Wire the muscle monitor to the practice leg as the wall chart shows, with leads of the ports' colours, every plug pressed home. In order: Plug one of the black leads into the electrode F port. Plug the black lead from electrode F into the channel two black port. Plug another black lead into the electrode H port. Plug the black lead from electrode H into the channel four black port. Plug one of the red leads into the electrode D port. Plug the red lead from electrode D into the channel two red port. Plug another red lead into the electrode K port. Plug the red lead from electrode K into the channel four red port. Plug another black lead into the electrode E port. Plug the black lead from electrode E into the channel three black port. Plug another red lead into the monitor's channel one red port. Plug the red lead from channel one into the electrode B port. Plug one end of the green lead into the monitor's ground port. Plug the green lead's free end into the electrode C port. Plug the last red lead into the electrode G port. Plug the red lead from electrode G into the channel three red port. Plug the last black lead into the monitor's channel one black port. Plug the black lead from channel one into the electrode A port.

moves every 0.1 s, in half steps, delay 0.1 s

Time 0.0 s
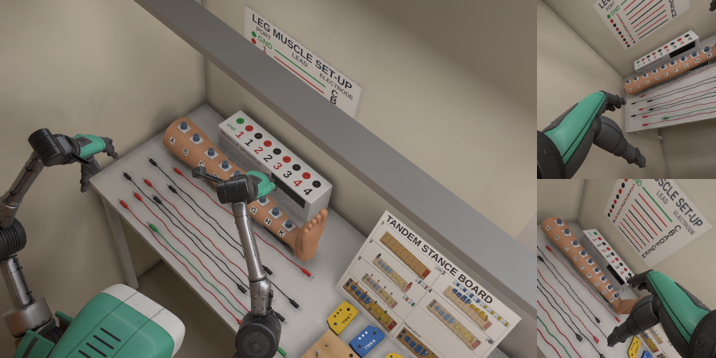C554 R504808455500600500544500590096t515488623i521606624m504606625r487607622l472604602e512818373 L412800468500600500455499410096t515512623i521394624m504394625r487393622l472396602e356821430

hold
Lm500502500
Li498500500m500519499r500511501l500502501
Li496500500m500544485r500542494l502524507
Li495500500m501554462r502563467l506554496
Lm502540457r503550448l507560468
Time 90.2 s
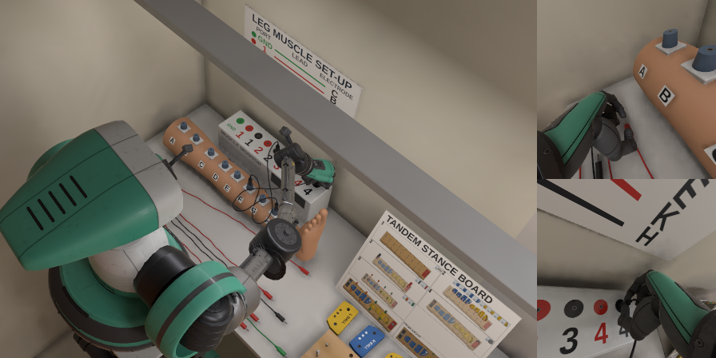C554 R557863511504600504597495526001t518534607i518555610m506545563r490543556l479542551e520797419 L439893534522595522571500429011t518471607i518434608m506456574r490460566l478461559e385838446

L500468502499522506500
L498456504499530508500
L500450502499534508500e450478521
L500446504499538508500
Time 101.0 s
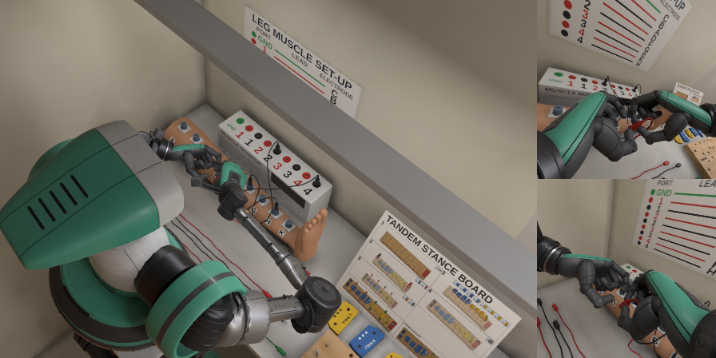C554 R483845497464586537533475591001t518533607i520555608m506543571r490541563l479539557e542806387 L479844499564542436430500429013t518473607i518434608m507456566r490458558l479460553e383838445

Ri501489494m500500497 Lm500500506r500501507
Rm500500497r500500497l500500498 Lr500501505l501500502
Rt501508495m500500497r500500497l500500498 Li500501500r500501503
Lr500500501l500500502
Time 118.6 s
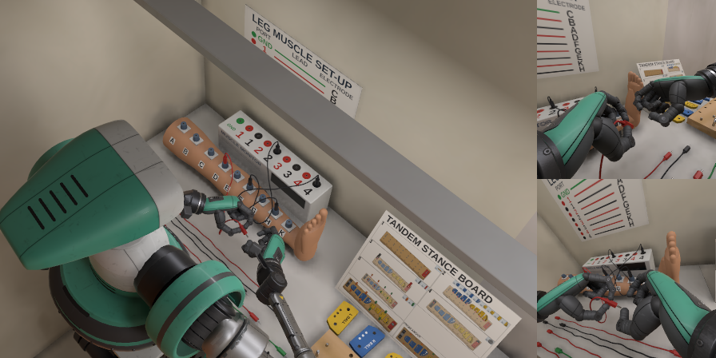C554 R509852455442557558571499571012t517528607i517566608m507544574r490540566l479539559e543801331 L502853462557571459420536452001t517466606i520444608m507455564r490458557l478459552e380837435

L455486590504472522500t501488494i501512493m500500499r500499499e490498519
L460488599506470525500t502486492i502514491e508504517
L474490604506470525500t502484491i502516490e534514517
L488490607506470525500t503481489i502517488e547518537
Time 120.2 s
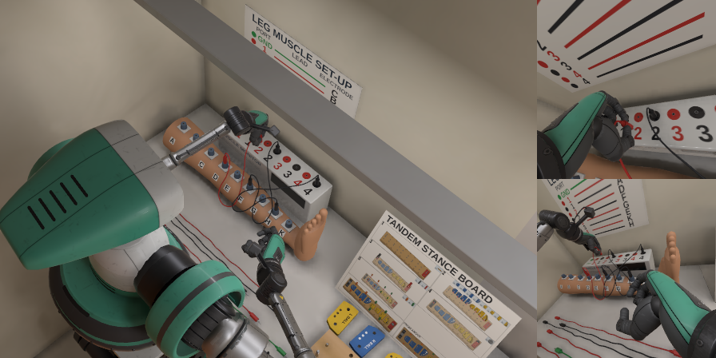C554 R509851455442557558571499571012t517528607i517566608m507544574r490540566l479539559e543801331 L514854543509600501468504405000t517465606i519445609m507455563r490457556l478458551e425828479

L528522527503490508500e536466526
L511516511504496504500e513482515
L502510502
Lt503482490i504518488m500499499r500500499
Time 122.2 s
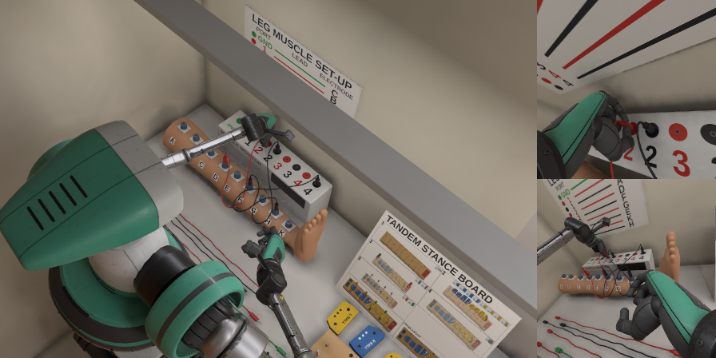C554 R509851454442557558571499571012t517528607i517566608m507544574r490540566l479539559e543801331 L519863548506600507475508404001t516466607i519445609m507455563r490457556l478458551e432822484

Lt504478486i504521484
Lt505476484i506523482
L500508500t505475483i506524481
L500514500
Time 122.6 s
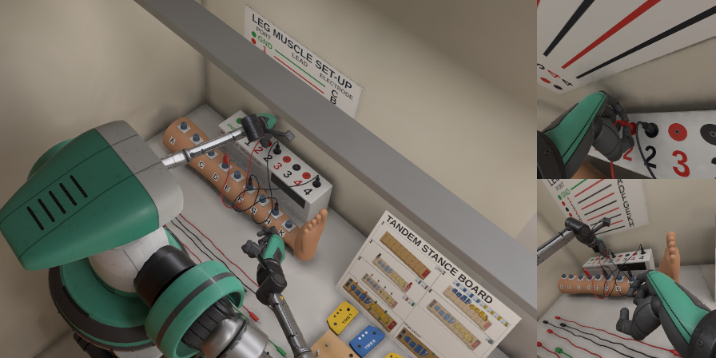C554 R509851454442557558571499571012t517528607i517566608m507544574r490540566l479539559e543801331 L519863548506600507475508404001t516466607i519444609m507455563r490457556l478458551e433822484

L500522498
L500528498
L500532500
L500532500
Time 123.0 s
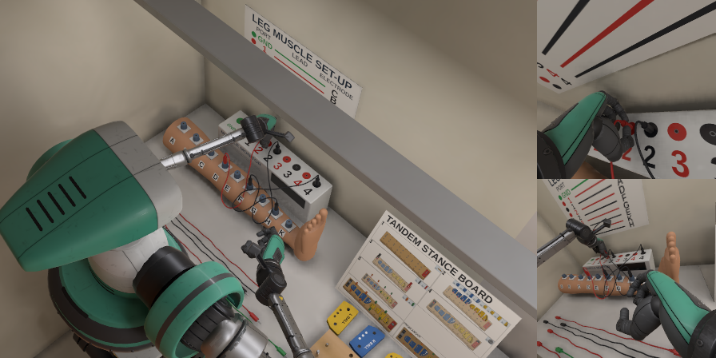C554 R509851454442557558571499571012t517528607i517566608m507544574r490540566l479539559e543801331 L519864548507599508475509404001t516465606i519444609m507455563r490457556l478458551e433822483

L502522500
L500514500
L500506500
hold
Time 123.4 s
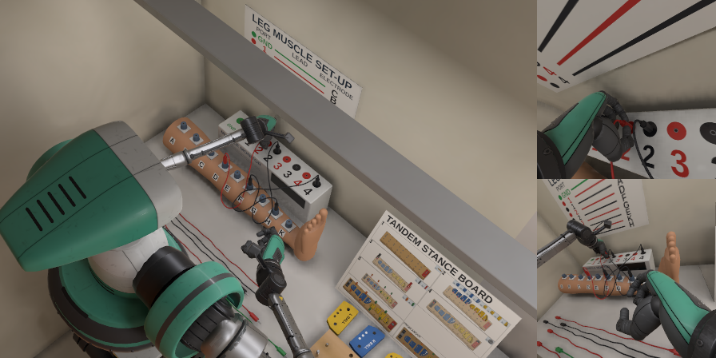C554 R509851454442557558571499571012t517528607i517566608m507544574r490540566l479539559e543801331 L519865548507600507475509404001t516465606i518444610m507455563r490457556l478458551e433822483

hold
hold
L502504500
Lt504481489i504517486m500500503r500501502l500501501
Lt502494497i501502494m500501506r500501504l501501503
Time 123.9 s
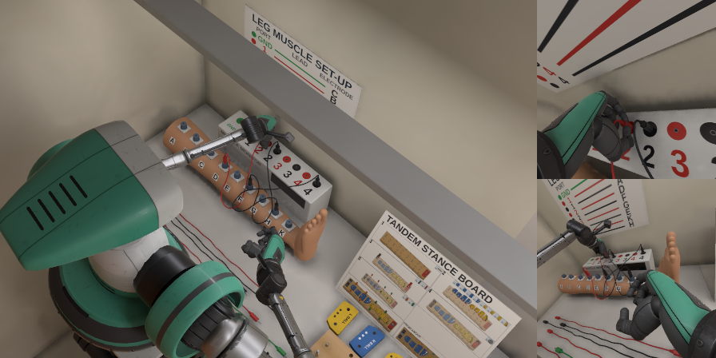C554 R509851454442557558571499571012t517528607i517566608m507544574r490540566l479539559e543801331 L519865548506600507475508404001t516465607i518444610m507455563r490457556l478458551e433822483

L502502500t501505500i499491498m500501510r501503507l501502507
L500490500t502507502i499490499m500501508r500502508l501501505
L500472498t502508502i499490500m500501505r500501505
L492448495500502502500t500504500i499496500m499500504r500500502l500500502
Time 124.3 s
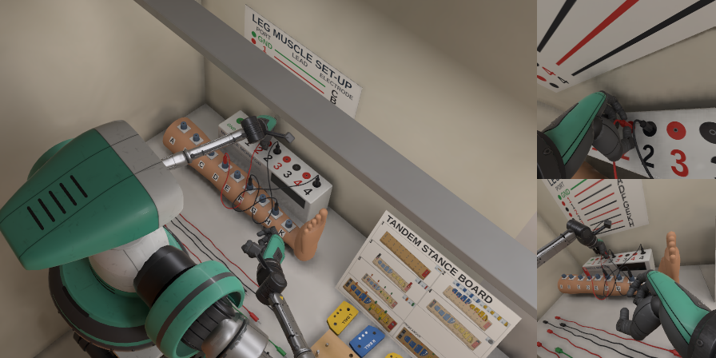C554 R509851454442557558571499571012t517528607i517566608m507544574r490540566l479539559e543801331 L519864548506600507474508404007t517469607i518437607m507457572r490460563l479461557e433822483

L485426490500504500500t500501499i500499500m499500501r500500501
L465416485498510502500t500499499m500499500l500500502
L444420474498516502500e444508517
L423436468498520504500t500499500i500501500e422512515
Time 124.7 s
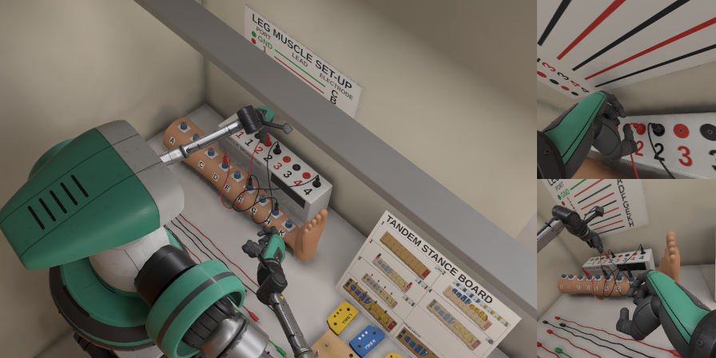C554 R509852455442557558571499571012t517528607i517566608m507544574r490540566l479539559e543801331 L516851546506600506471508405013t518472607i518433607m506457574r490460566l479461559e429822485

L407452463498522504500e407516507
L397470462496520504500e398516500
L391484461496520504500
L389496459495520506500
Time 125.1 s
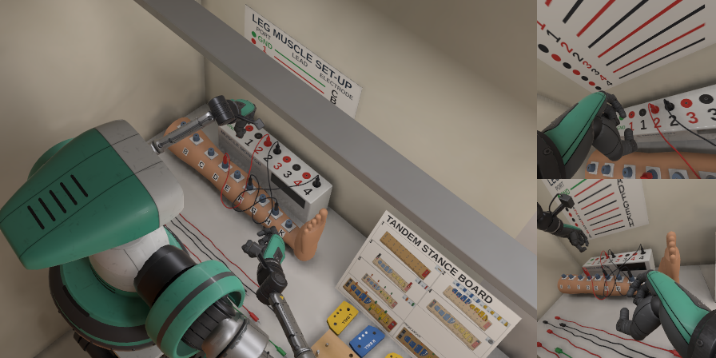C554 R509852455442557558571499571012t517528607i517566608m507544574r490540566l479539559e543801331 L498841540505600505458507409012t518472607i518434607m506456574r490460566l478460559e411825487

L387502459498518504500
L389510461498516504500
L389516461498516504500
L391522461496516504500
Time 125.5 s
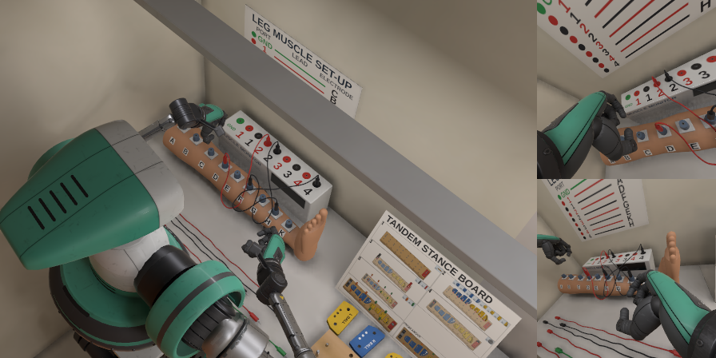C554 R509852455442557558571499571012t517528607i517566608m507544574r490540566l479539559e543801331 L476841532504600503447505415012t518472607i518434607m506456574r490460566l478460559e387826482

L391528461498514504500
L391534463498512504500
L393538463498512504500
L395544464498512502500
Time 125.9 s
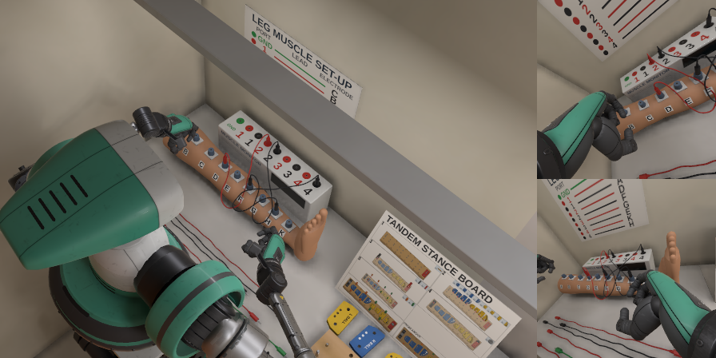C554 R509851455442557558571499571012t517528607i517566608m507544574r490540566l479539559e543801331 L454846524502600502439503421012t518472607i518434607m506456574r490460566l478460559e364821468

L399550466498510502500
L401556468498508504500
L405562469498508504500
L410570471500506502500e481474404
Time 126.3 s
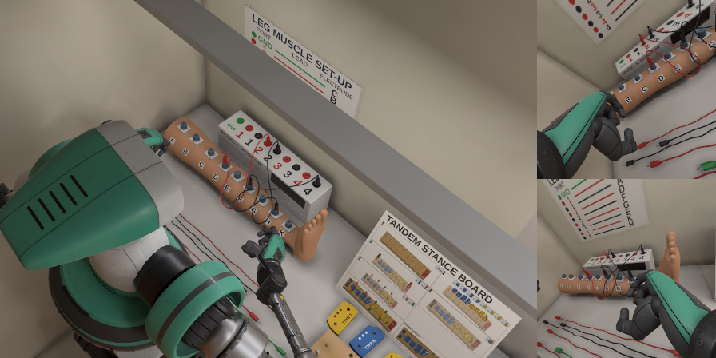C554 R509851454442557558571499571012t517528607i517566608m507544574r490540566l479539559e543801331 L433855517502600500433501425012t518472607i518434607m506456574r490460566l478460559e350815447

L416578474500504502500e510500400
L428586475500504502500e522510416
L438592478500504502500e513500447
L451598483500504500500e502496478
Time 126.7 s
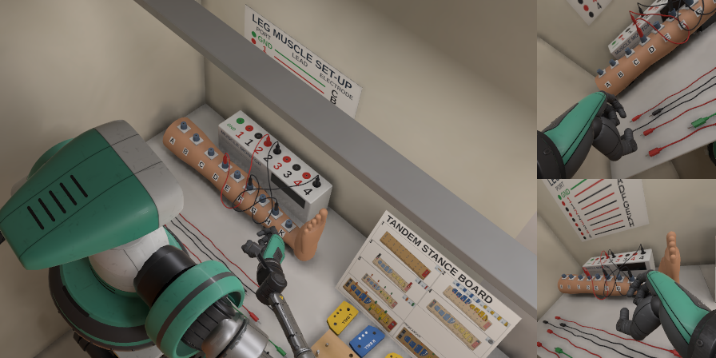C554 R509851454442557558571499571012t517528607i517566608m507544574r490540566l479539559e543801331 L416871512501600500431501428012t518472607i518434607m506456574r490460566l478460559e349812428

L463596488e502502496
L477576492
L486548495
L494524497
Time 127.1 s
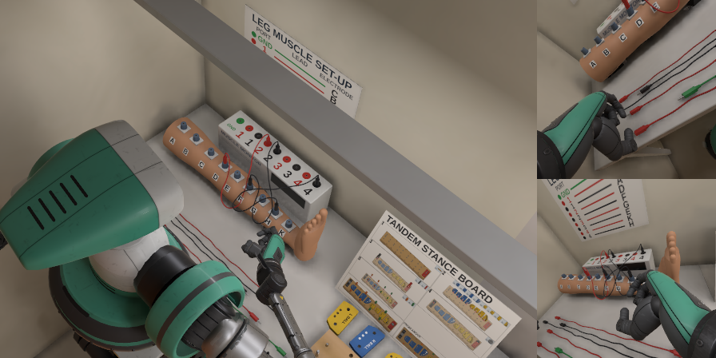C554 R509851455442557558571499571012t517528607i517566608m507544574r490540566l479539559e543801331 L408889509501600500429501429012t518472607i518434607m506456574r490460566l478460559e350812425

hold
hold
hold
hold
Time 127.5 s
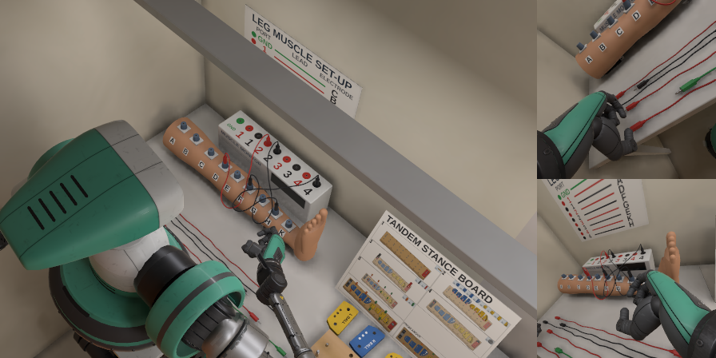C554 R509852455442557558571499571012t517528607i517566608m507544574r490540566l479539559e543801331 L407892508501600500429501429012t518472607i518434607m506456574r490460566l478460559e350813425

hold
L498508500
L498520500500500502500
L498530500
L498530500t500498500i500502500
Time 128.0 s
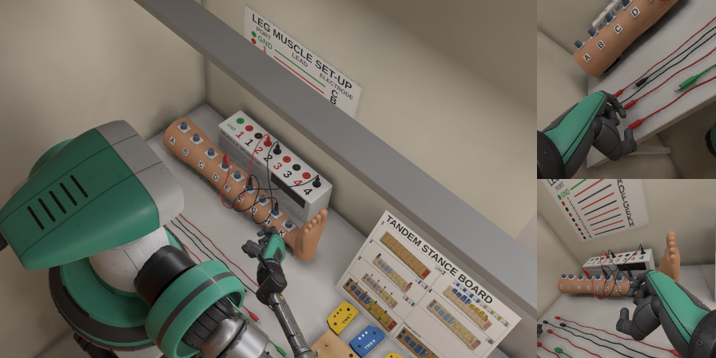C554 R509852454442557558571499571012t517528607i517566608m507544574r490540566l479539559e543801331 L407895508500600500429500429012t518472607i518434607m506456574r490460566l478460559e351813426

L498524500500498500500t500496500i500505500
L498514502
Lt500497500i501505500
L500502500t500498500i501505500
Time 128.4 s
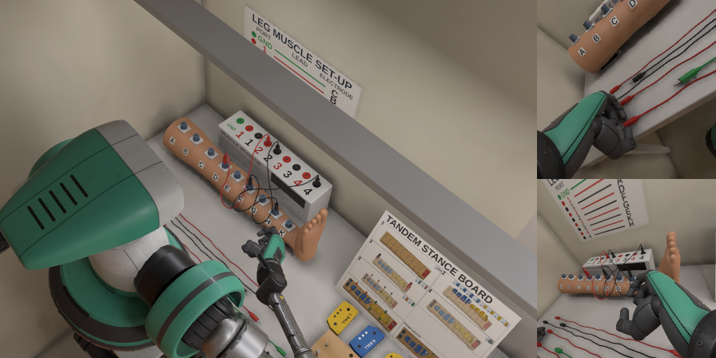C554 R509852455442557558571499571012t517528607i517566608m507544574r490540566l479539559e543801331 L406899509500600500430500429006t518468607i518438608m506456574r490460566l478460559e352815427

Lt500498500i501505500
Lt500498500i500505500
Lt500501499i500500499
Lt500499498i500502498m500500499r500499499l500500499
L498496498t500497498m500500497r500500497l500500498
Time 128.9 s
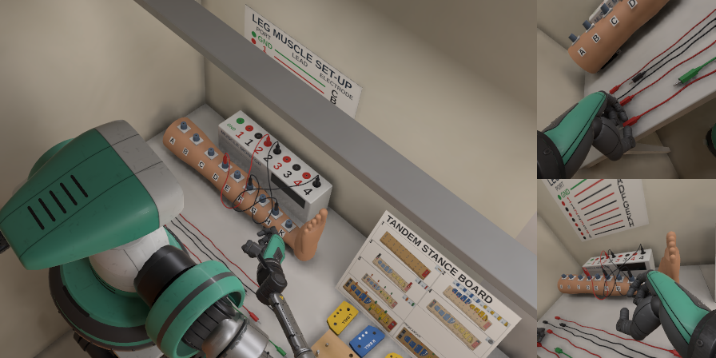C554 R509852455442557558571499571012t517528607i517566608m507544574r490540566l479539559e543801331 L406899509500600500430500429003t518467606i519443607m506456574r490460566l478460559e352815427

L500492498i500503499l501500497
L502480498498502500500t501497499i501504499m500500497r500500497
L508468499496502498500t500496499i501505498m500500497r500500497l501499498
L522448498491504493500t500495498i501506497m500500497r500500497l500500498
